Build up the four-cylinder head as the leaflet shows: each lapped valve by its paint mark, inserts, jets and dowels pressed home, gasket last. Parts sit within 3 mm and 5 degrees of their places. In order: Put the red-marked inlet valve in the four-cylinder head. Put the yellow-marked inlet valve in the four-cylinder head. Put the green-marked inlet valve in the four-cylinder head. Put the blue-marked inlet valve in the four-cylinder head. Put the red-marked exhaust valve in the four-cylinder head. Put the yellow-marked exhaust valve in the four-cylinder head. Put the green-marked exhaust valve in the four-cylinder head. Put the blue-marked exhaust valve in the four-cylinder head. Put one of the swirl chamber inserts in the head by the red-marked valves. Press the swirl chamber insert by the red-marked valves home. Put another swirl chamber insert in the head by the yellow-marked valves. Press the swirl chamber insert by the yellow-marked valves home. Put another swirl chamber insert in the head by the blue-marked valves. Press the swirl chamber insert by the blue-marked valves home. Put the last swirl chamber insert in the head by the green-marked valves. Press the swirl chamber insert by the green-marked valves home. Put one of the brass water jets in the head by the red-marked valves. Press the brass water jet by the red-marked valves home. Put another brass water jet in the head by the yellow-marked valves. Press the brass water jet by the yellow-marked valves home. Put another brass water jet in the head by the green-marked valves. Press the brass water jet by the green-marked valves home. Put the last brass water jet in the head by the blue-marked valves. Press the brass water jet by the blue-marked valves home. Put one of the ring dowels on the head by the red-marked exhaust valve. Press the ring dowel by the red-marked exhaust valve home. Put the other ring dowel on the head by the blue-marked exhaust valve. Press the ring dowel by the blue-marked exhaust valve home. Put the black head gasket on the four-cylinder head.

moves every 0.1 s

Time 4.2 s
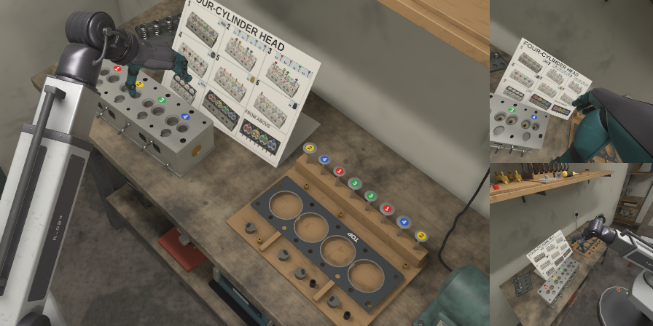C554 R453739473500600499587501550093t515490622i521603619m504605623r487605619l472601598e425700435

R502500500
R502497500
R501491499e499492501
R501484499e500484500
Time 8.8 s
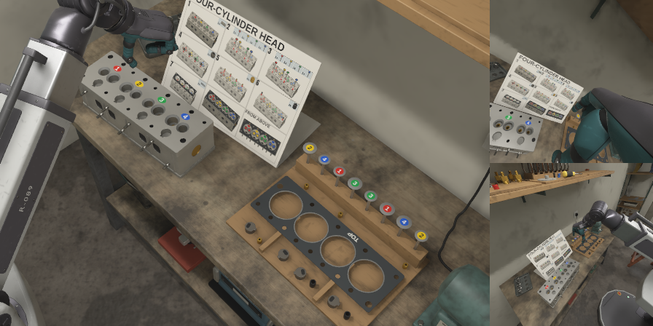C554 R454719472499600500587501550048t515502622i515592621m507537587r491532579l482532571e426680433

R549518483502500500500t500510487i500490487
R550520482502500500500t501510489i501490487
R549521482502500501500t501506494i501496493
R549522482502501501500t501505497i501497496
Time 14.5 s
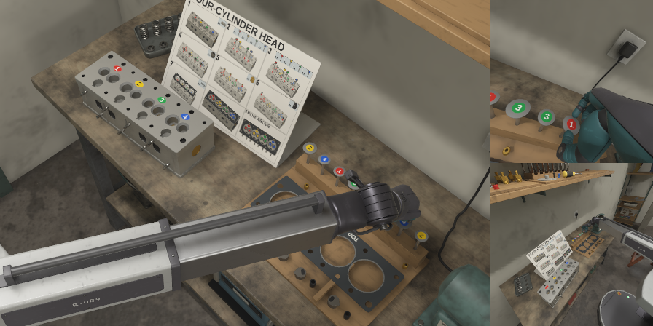C554 R578797427489598518587500550010t518526604i518568605m506533580r492530573l483531564e538745394

Rm500499496r500499496l501500497
R500500500i500496499m500499496r500499496l501500498
R500493500t500504498i501496499m500499496r500499496l500501498
R500486500
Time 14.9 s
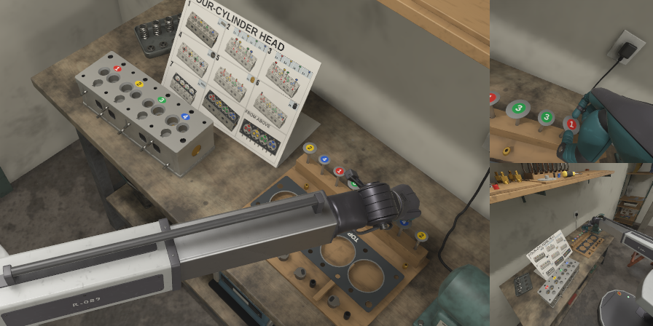C554 R578796427489598518587500550008t518527605i518566604m507532576r492529569l483530560e538744394

R500481500
R500479500m500501498r500500498
R500479500
R499479499
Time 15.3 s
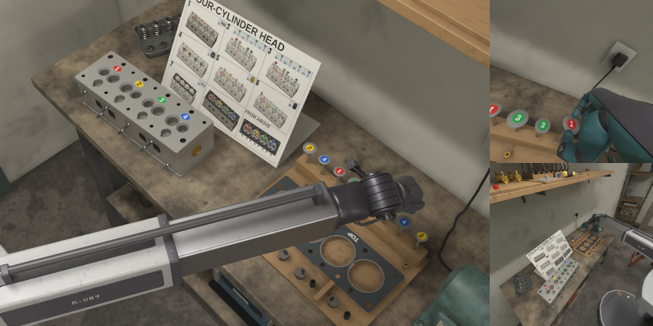C554 R578787428490598518587500550008t518527605i518567605m507532573r492528567l483531559e537737394

R493479497500499500500
R485477495
R471479498501499500500
R458482503501498500500
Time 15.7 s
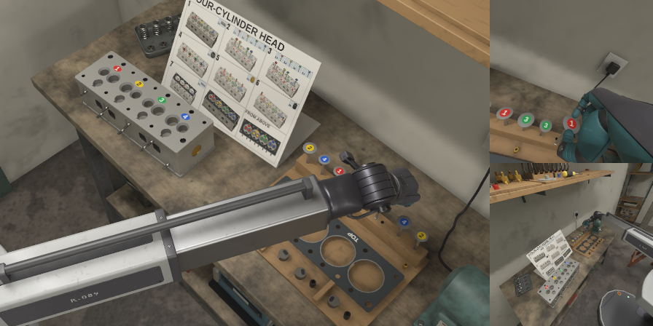C554 R574779426490598518586500550007t518528604i518567605m507533572r492528567l483531559e531729392

R451486510
R450490515500498501500
R451492520500498501500
R452493522500497501500
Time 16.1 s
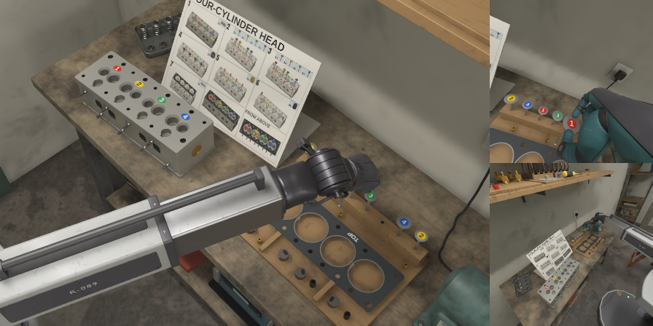C554 R550773432489598518585499553007t518528604i518567605m507533572r492528567l483531559e511725396

R453494524501497500500
R454495525
R454496527501498501500
R455496528501497501500
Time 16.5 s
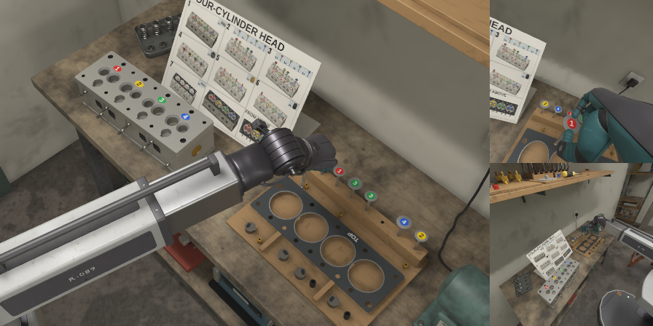C554 R530770443489598519583499555007t518528604i518567605m507533572r492528567l483531559e492724403

R456496528
R456496529500498501500
R456496530501497501500
R457497530501497500500
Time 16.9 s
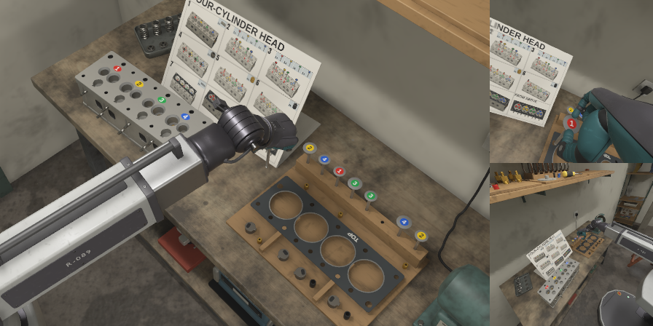C554 R510769456488597519581499558007t518528604i518567605m507533572r492528567l483531559e476723412

R457497530501497500500
R457497530501497501500
R457497531501497501500
R458498531t500502499i501494497r500501498l501500500
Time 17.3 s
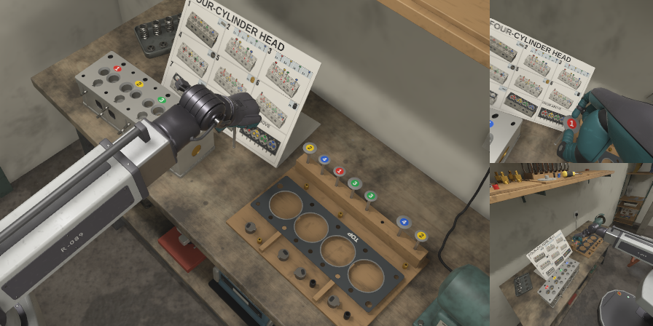C554 R491768469488597519579498561007t518528604i518567605m507533572r492528567l483531559e460722422

R458498531501498501500
R458498532501497501500
R458498532501497501500
R458498532501498500500
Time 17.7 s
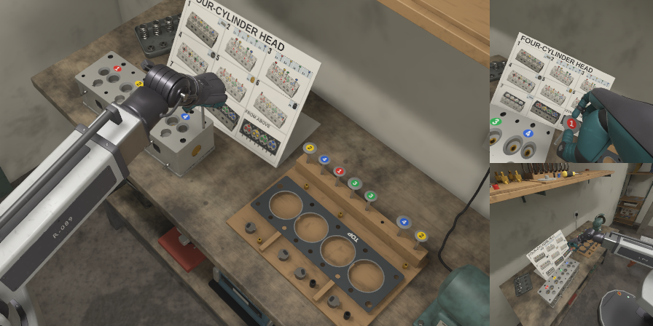C554 R472767483487597519577498564007t518528604i518567605m507533572r492529566l483531559e446722432

R458498531501498500500
R459498531501497501500
R459498532501497501500
R459498532501498501500
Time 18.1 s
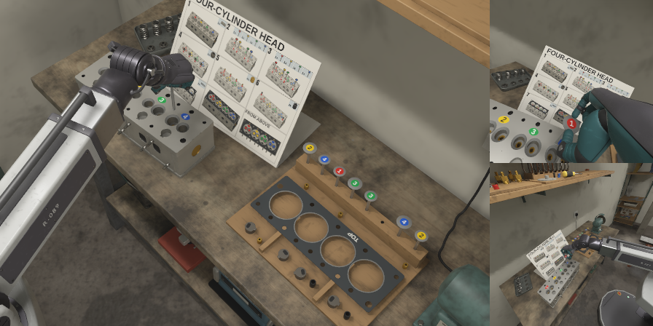C554 R454766497487597520575497566007t518527604i518567605m507533572r492529566l483531559e432721444

R459499532501498501500
R459499532501498500500
R458500531501498500500
R458500531501498501500
